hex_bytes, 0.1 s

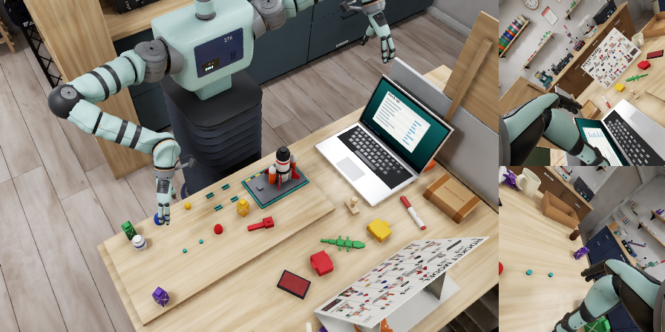R -266 1103 667, 0 100 -2, -16 -2 -99, 80, tips 13 -7 104, 18 86 105, 3 85 106. L 366 814 1045, 0 100 0, -56 0 83, 81, tips 13 10 103, 18 -89 104, 3 -90 105. Base. Camera 1254, -2 80 60, 100 2 0

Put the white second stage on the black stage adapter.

71C8F28868037FC917020800800800800800800800800800800800800800800800000800800800800800800800800800800800800
